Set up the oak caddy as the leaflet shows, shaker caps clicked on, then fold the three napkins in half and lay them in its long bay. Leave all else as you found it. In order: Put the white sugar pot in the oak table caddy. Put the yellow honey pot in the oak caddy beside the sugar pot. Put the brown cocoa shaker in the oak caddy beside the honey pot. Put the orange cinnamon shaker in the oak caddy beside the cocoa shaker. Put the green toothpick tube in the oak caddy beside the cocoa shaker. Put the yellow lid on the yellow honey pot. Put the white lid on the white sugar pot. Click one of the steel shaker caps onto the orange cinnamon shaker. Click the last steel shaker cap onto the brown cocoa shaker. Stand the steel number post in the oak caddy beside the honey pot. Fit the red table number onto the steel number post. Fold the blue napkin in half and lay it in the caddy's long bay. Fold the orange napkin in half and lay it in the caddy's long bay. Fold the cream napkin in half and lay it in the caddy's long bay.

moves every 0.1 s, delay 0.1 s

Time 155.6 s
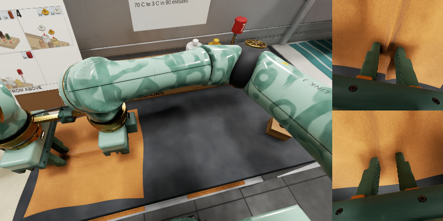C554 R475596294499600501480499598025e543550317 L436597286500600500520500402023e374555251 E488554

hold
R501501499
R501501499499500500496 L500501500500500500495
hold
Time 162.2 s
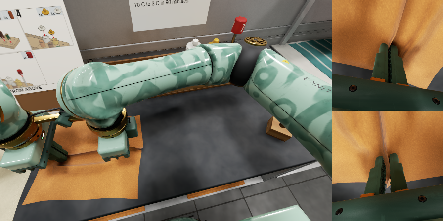C554 R475596292500600501480499598009e542549317 L436597286500600500520500402002e374555251 E488554

R500502499499499500497
hold
R500502500500500500505
R500502500500500500495
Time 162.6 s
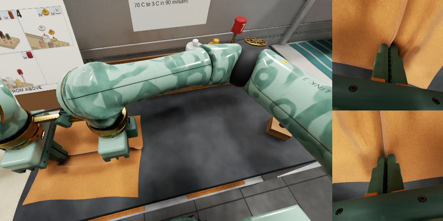C554 R475596292499600501480499598003e542549317 L436597286500600500520500402002e374555251 E488554

hold
hold
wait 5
R500498500e500502499 L500497500
R500493501e499498500 L500492500
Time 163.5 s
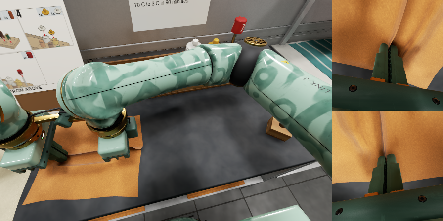C554 R475596291500600501480499598002e542549317 L436596286500600500520500402002e374554251 E488554

R500486501e499490501 L500485499
R500480501500500499500e499483502 L501480499
R500474501 L500475499
R500471502 L500472499
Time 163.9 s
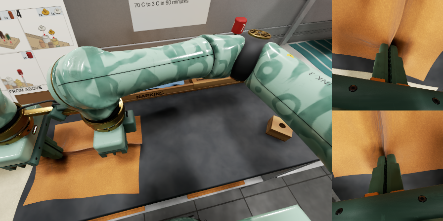C554 R475590292500600500480500598002e542545317 L436590286500600500520500402002e373551252 E488554

R500469502 L500469499
R500468502 L500468500e501479506
R500467502 L500468500e502480506
R500467502 L500468499
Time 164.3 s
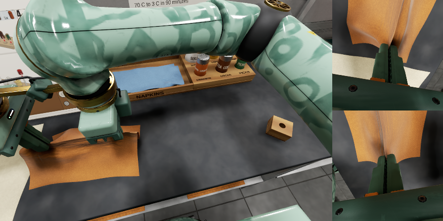C554 R475576293500600501480499598002e542534318 L436576286500600500520500402002e373541254 E488554

R500470501 L501470499
R500472501e500481497 L501471499e502472500
R500475501 L500475499e501471496
R500478500 L500479500e502475496
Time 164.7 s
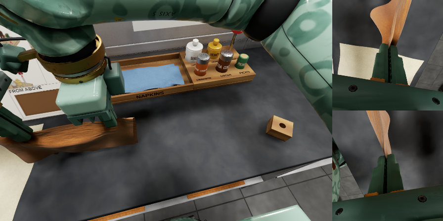C554 R475563294500600500480500598002e542523317 L436564286500600500520500402002e374531255 E488554

R500484500 L500484500
R500489500 L500489500
L500495499
R500498499
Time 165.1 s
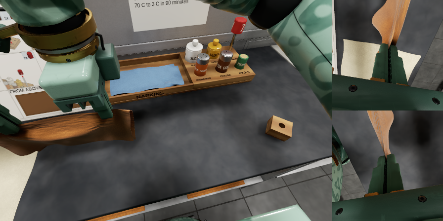C554 R475558294500600500480500598002e542518315 L436558286500600500520500402002e374524254 E488554

hold
hold
hold
hold
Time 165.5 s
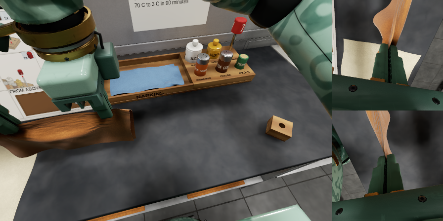C554 R475557294500600500480500598002e542518315 L436558286500600500520500402002e374523254 E488554

hold
R501500500
hold
hold
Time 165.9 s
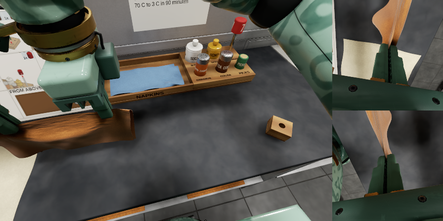C554 R475558294500600500480500598002e542518315 L436558286500600500520500402002e374523254 E488554

hold
hold
hold
hold
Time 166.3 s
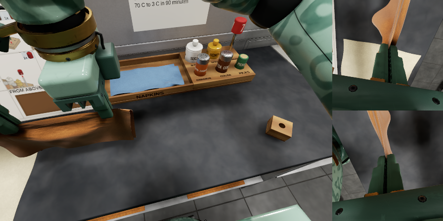C554 R475558294500600500480500598002e542518315 L436558286500600500520500402002e374523254 E488554

hold
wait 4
R507499503 L507497502501500501500
R514497507502500501500 L515496506502500501500
R523496511503500501500 L523495510503500501500
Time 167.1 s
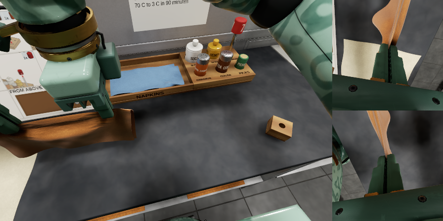C554 R476558295500600501480500598002e543518316 L437558286500600501520501402002e375523255 E488554

R528495512504500501500 L527494512504500501500
R532494514504500501500 L531493513505500501500
R534493516505500500500e535499503 L534493515505500501500
R534493517506500500500 L534494517506500501500
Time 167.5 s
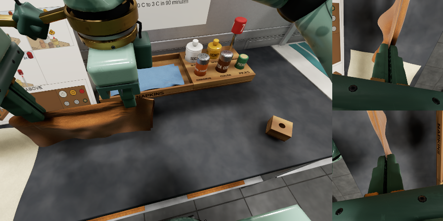C554 R489555301498600507480493598002e559516318 L450555292498600507520507402002e386517269 E488554

R531494519506500501500 L532494519506500501500
R527494522508500501500 L527494522508500501500
R523496527509500501500 L523495526510500501500e521501519
R517497532511500502500 L517496531511500501500e519506517
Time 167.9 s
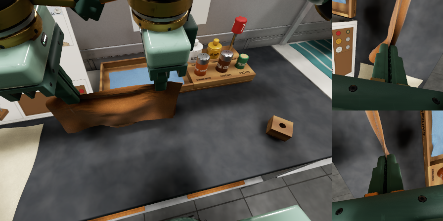C554 R500553308496599515480484597002e570516317 L461553300496599515520515403002e394514276 E488554

R513498535512500502500 L514497536512500502500
R511498536513501502500 L512498537513500503500
R510498537513501503500e513519501 L510498537514500503500
R508499537512500503500e510524502 L507498537513501502500
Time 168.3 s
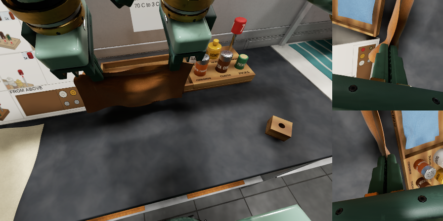C554 R507552323494595531481468593002e578521317 L468552314493595531519531407002e403516283 E488554

R505500537512500503500e506525502 L505499538512501502500
R500501537511500502500e501525503 L500501538512500502500
R497503537510500502500 L497502538511500502500
R493505537510500502500 L494503538510500502500
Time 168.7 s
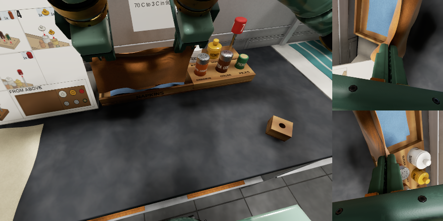C554 R510552339491588546482453586002e581531317 L470552330490588546517547414002e408522288 E488554

R492505537510500502500 L492504538510500502500e505529506
R491505537509500503500 L491504538510500501500e506531505
R490505537509500503500 L491505538509500501500e507529504
R491505537509500502500 L491504538509500502500e507526503
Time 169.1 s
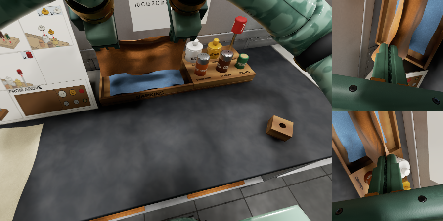C554 R507554357488580558484440579002e575546318 L468554348488580558516560421002e412536291 E488554

R491505536509500502500 L490505537509500502500
R492504532508500502500 L491504533509500502500
R493503526507500502500 L493503528508500502500
R494502519506499502500 L495501521506500501500
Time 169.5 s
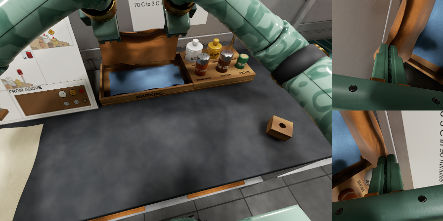C554 R504556370487574566485433572002e571553318 L465556362487574566514567428002e414542291 E488554

R495501513504499501500 L496501514
R497500506 L497500506502500500500
hold
hold
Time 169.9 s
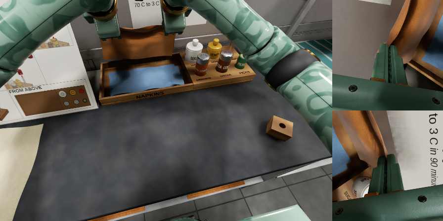C554 R502557377486570570485429569002e569555318 L463557368486570570514571431002e416544292 E488554

R500499499
hold
hold
R499499499
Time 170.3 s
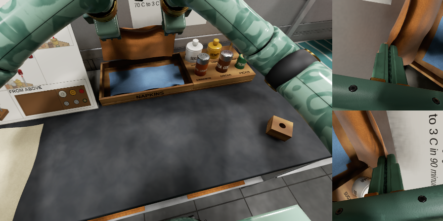C554 R502557377486570570486429569002e569555318 L463557368486570570514572432002e415544292 E488554

R499498499
hold
R500499499
hold
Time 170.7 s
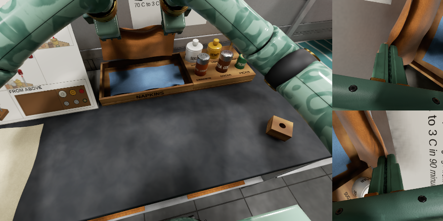C554 R502557377486570570486429569002e569554318 L463557368486570570514572432002e415544292 E488554

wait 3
R501502499 L501503500
R502506498 L502507499
R503511498499500500500 L503511498499500500500
R504513498 L504513498498500500500
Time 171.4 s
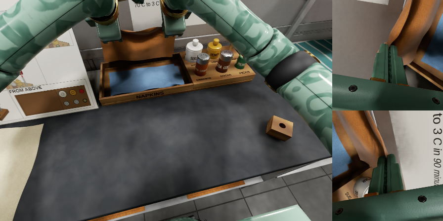C554 R503559376486571569486429569002e570556317 L464560368486570570514571431002e416546292 E488554

R504514495498500500500 L504514496498500499500
R504515492497500499500 L504515492497500499500
R503515490496500499500 L503514489496500499500
R503513488495500499500 L503513488495500499500
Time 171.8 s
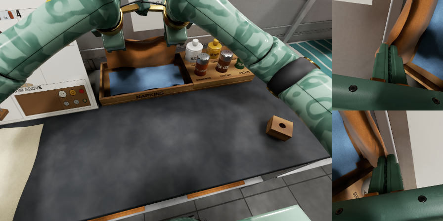C554 R504565374486573567485431571002e572559316 L465565366487573567515568428002e416548291 E488554

R503512486494500499500 L502512487494500499500
R503512485494500499500 L502512486494500499500
R502512485493500498500e500505498 L503512485494500499500
R503511485493500498500 L504512485493500499500
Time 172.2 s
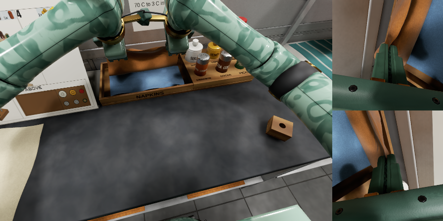C554 R505571369487578561484438577002e574560315 L466571360488578561515562423002e415550291 E488554

R503511485493500498500 L503512485492500499500
R503511486493500498500 L503511485492500498500
R503511486492500498500 L503511485493500498500
R503511485492500499500 L503512486493500499500
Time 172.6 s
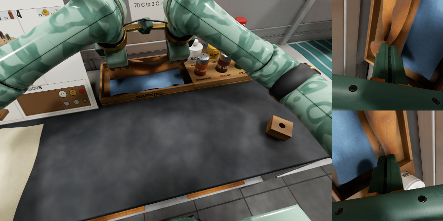C554 R506577362490586551482448584002e574561315 L468577354490585551517552416002e414551290 E488554

R503511485493500499500 L502512486493500499500
R504512486493500498500 L503512486493500498500
R503512486493500498500 L503512486493500498500
R503512486493500499500 L503512486493500499500
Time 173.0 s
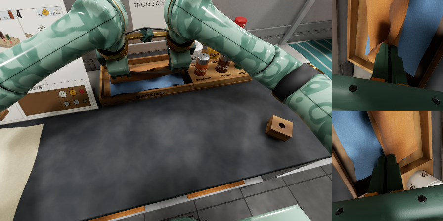C554 R508582356492590542482457589002e576561315 L469582348492590542518543411002e413552290 E488554

R503512486493500499500 L503512486493500499500
R503512487493500498500 L503512487493500499500
R502511488494500498500 L502511488494500499500
R502509490495500499500 L502510490495500499500
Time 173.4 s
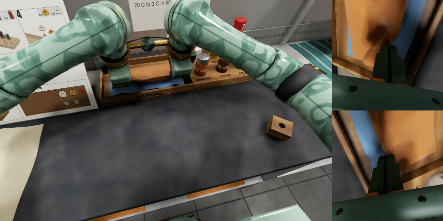C554 R509587351493594534481466592002e577562314 L470587343493594534518535408002e413553289 E488554

R502507492496500500500 L502507493496500499500
R501504494497500500500 L501504495497500499500
hold
L500500498
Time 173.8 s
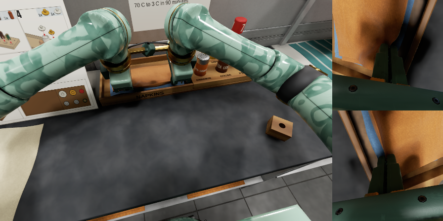C554 R509590348494596529481470594002e578562314 L470590340494595529519530406002e413554289 E488554

hold
R500500500
hold
hold
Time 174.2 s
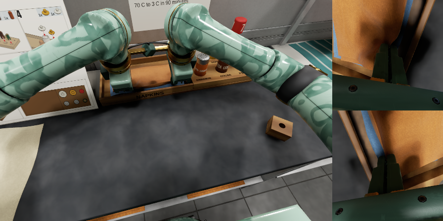C554 R509590349494596529481470594002e578562314 L470590340494595529519530406002e413554289 E488554

R500499499 L500499500
hold
R500499499500500500516 L500499500500500500516
hold
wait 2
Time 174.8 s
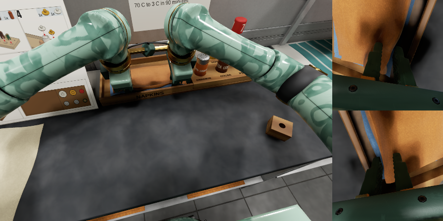C554 R509590348494596529481470594018e578562314 L470590340494595529519530406018e413554289 E488554

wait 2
R501497499 L500497498
R501492498 L500492497
R501484496500500499504 L501484496499500500504
R501476493499500499500e500481506 L501476493498500500500e500483503
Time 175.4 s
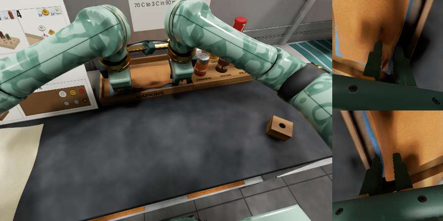C554 R509588348494596529481471594018e578561314 L470588340494595529519530406019e412553289 E488554

R502472491497500499511e501477506 L502472490497500500509
R502471489496500499500 L502472489497500499500
R502478491497500499500 L502479491497500499500
hold
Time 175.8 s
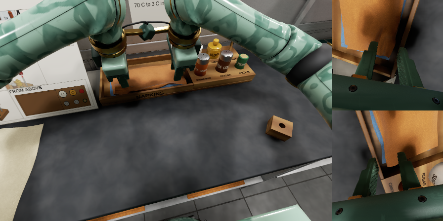C554 R510576344495597525481474595030e579551317 L471576336495597526519526405031e412544291 E488554

R500498499 L500498499
hold
hold
hold
R497498492499500500503 L497498492499500500503
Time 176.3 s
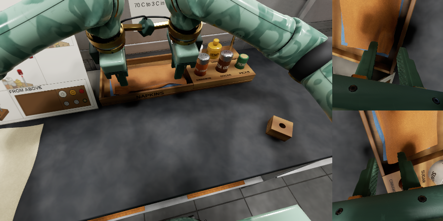C554 R510575344496597525481475595030e579548317 L471575336495597524519525405031e412541291 E488554

R493497483497500500505 L493497484498500500505
R488495473496500499500 L488495475496500499500
R485494467496500499503 L484495469495500499503
R483494464495500499500 L481495464495500499500
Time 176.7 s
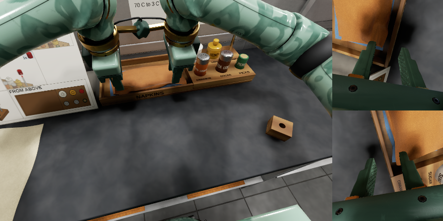C554 R506574336496598521481479596038e576543319 L467574328496598521519521404039e405538287 E488554

R480494462494500499503e480486504 L479496461494500499500e473492483
R476496463494500499500e474489504 L476497463494500499500e472495480
R472499465495500499500e470491503 L472499466495500499505e471498477
R469502467496500499500e466493501 L469501468495500500500
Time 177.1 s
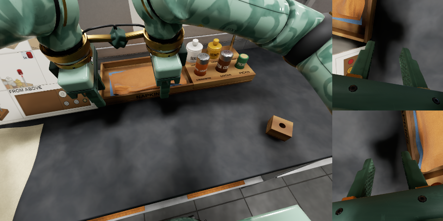C554 R497572320497599513480487597041e566537320 L458572313498599514520514403044e392536279 E488554

R468502469496500499500e464495499 L467503469495500500500
R467503470496500499500e464497498 L466504469496500500500
R467503470496499500503e463498496 L465504469496500499500
R467503470496499500500e463499494 L466504471496500499500
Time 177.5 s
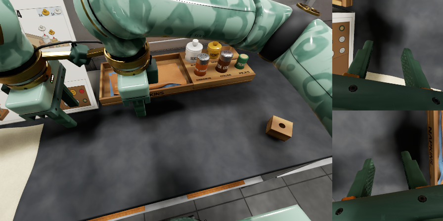C554 R483574307499600508480492598041e550535319 L444574300498600508520508402044e379537265 E488554

R467503471497500500500e462500491 L466504471496500500500
R466506473497500500500e462504489 L465506473496500500500
R466509475497500500500e462507487 L465509476497500500500
R464513479498500500500e464511486 L464514480497500500500
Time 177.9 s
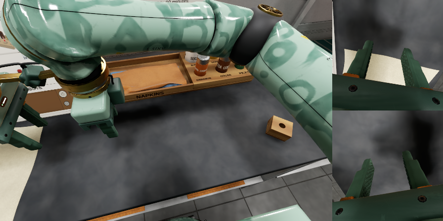C554 R470576297500600503480497598044e538536317 L431576290500600504520504402044e371538251 E488554

R464515483499500500500e466514484 L464516483
R468515487499500500500 L468515486499500500500
R473513489499500501500 L473513489
R480511492 L480510493
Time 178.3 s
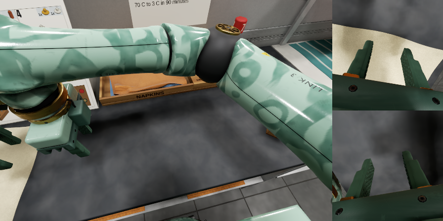C554 R454582289501600501480500598044e520541308 L414583282500600501520501402044e365541228 E488554

R487507495 L486506495499500500500
R494503498 L493502497
hold
R501500500500500500500
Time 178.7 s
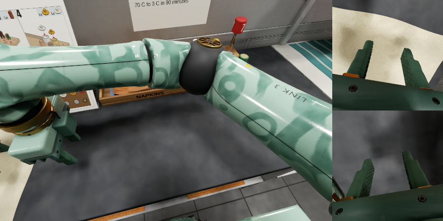C554 R449585287500600500480500598044e517543306 L409585280500600500520500402044e365540224 E488554

R501499500 L501500500
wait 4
R501500500
hold
hold
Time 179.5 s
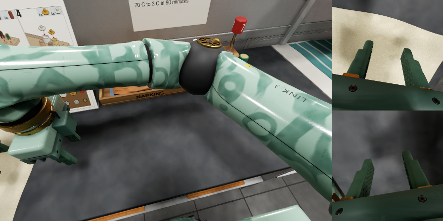C554 R449585288500600500480500598044e517543306 L409585280500600500520500402044e365540224 E488554

hold
B500503500
B500510500
B500521501
B500532501
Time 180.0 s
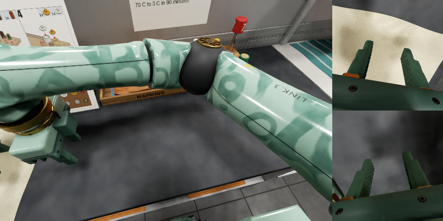C554 R449585288500600500480500598044e517543306 L409585280500600500520500402044e364540224 E488554

B500541501
B500546500
B500549500
B500548501
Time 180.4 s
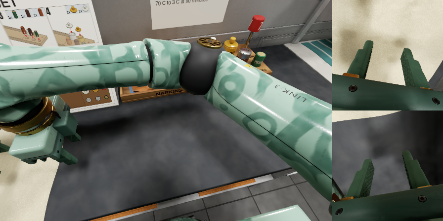C554 R449585288500600500480500598044e517543306 L409585280500600500520500402044e365540224 E488554

B500545501
B500538501
B500530500
B500519500
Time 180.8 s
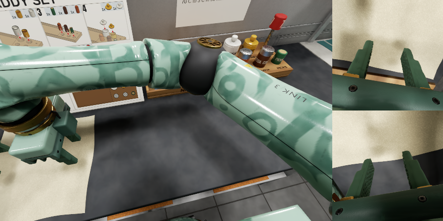C554 R449585288500600500480500598044e518543306 L409585280500600500520500402044e365540224 E488554

hold
hold
hold
hold
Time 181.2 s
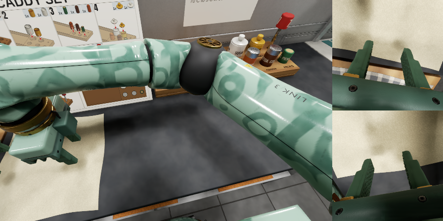C554 R449585288500600500480500598044e517543306 L409585280500600500520500402044e365540224 E488554

hold
hold
hold
E509500
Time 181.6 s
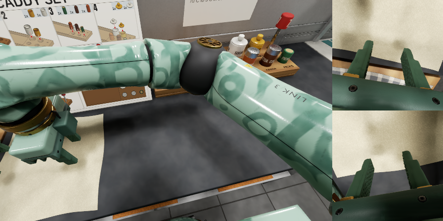C554 R449585288500600500480500598044e517543306 L409585280500600500520500402044e365540224 E488554

E532500
E559500
E576500
E570500
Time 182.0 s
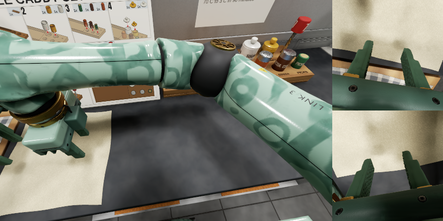C554 R455585293500600500490500600044e525543304 L414585289500600500509500400044e364540238 E494554

hold
hold
hold
hold
